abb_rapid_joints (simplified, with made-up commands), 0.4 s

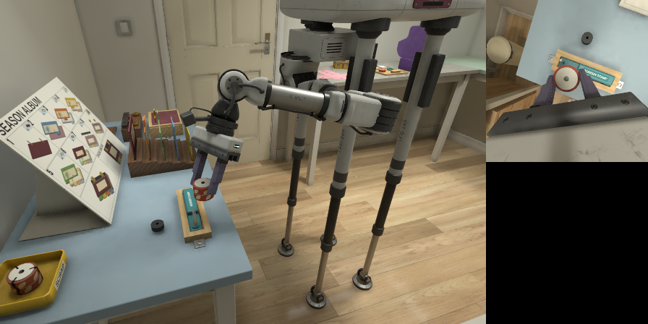R joints -99 92 76 113 102 83 -46, 653 357 105, 39 24 -89, 52 -85 0, 45. Torso joints 542. Base. Camera 732 882 460, -27 -83 -49, -95 31 -1
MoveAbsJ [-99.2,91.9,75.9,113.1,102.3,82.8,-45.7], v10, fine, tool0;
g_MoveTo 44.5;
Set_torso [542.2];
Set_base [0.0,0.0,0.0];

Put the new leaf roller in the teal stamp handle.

MoveAbsJ [-95.6,92.1,76.8,105.9,102.6,81.5,-42.1], v100, fine, tool0;
g_MoveTo 34.9;
Set_base [-0.1,0.1,0.0];
